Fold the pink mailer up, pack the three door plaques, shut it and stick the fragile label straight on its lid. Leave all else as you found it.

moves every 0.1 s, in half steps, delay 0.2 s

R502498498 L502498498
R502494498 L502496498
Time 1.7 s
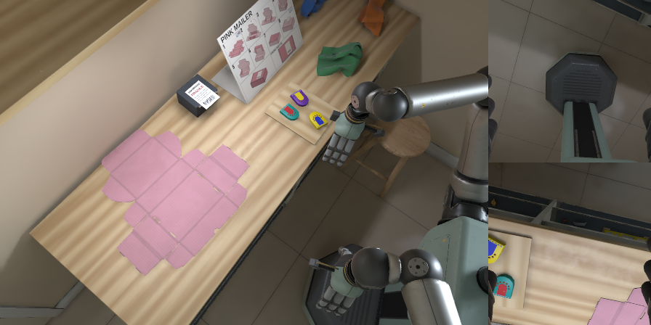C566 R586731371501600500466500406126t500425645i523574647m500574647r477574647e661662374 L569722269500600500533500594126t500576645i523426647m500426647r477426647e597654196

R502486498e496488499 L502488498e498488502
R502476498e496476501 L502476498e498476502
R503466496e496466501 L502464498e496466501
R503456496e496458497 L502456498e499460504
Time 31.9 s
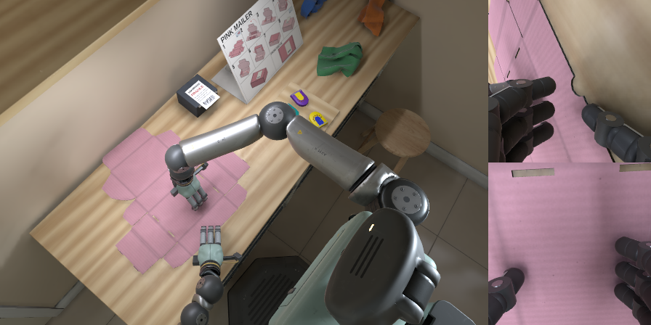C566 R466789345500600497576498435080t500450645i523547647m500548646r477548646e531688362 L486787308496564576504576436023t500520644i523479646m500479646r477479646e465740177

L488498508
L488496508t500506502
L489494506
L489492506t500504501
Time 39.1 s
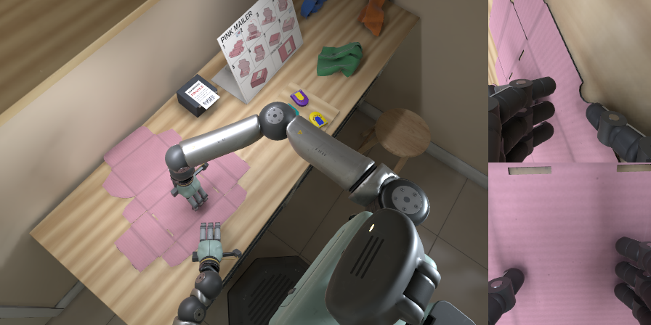C566 R466789344500600497576498435081t500450645i523548646m500548646r477548646e531688362 L486786311497566575505575434027t500524646i523479646m500479646r477479646e462740181

L514498476480478499500t500502500
L506506487486486500500t500500499
L498514500
L490514508t500500499
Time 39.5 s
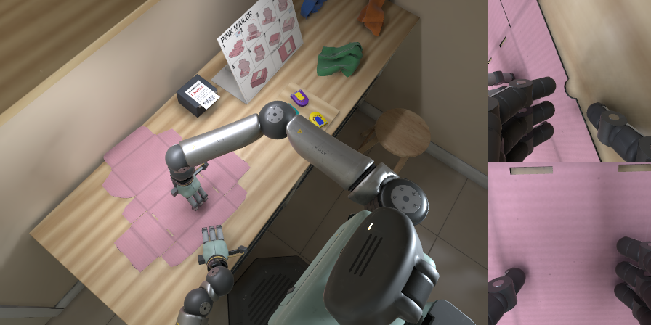C566 R466789345500600498576499435080t500451645i523548646m500548646r477548646e532688362 L488786306487575564517566426028t500525646i523479646m500479646r477479646e462743187

Rt500499500 L485508514
L482504519
L483504517t500504502
L488504510t500505502
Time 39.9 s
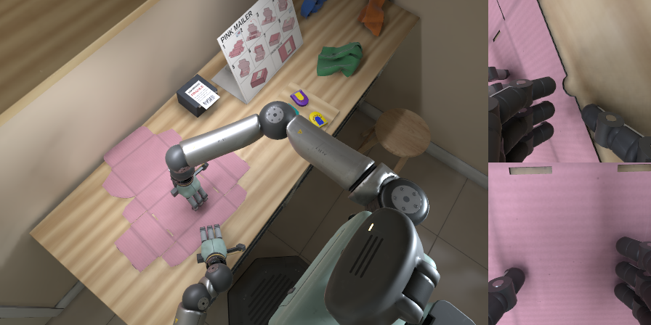C566 R466789344500600498576499435080t500451645i523548646m500548646r477548646e532688362 L486788308486576563517564426023t500520644i523479646m500479646r477479646e462744189

Lt500506503
hold
Lt500507503
L497504504t500508503
Rt500499499 L495504507
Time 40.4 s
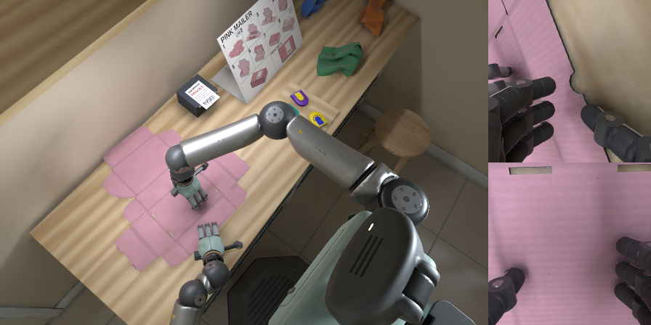C566 R466789344500600498576499435080t500451645i523548646m500548646r477548646e532688362 L485788309486576563517564426022t500519644i523479646m500479646r477479646e462744191

L492504511t500509503
hold
Lt500509502
hold
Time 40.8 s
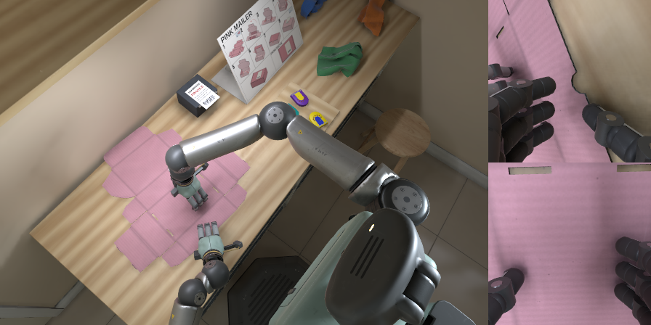C566 R466789344500600498576498435081t500450645i523547646m500548646r477548646e531688362 L485787310487577563518564425024t500521645i523479646m500479646r477479646e461745192

Rt500501501i500503502
L495508507502500502500
L496506510507500507500t500508503
L497506506512500512500t500508503
L499504506514502515500
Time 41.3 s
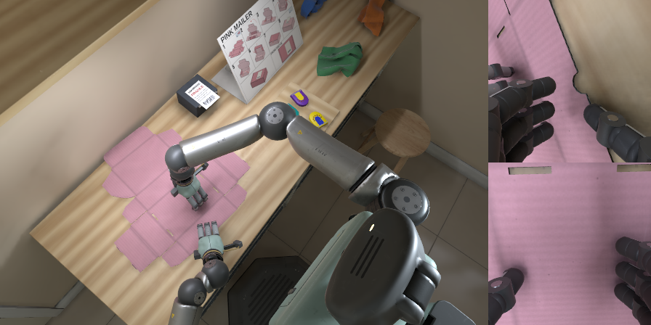C566 R466789344500600497576498435081t500450645i523548647m500548646r477548646e531688362 L484787310486576563518564426025t500522644i523479646m500479646r477479646e461745192

L497504506514500515500e510498475
L497504506514500515500
L495504503514500515500t500506502
L495504503514500515500t500505502e517514495
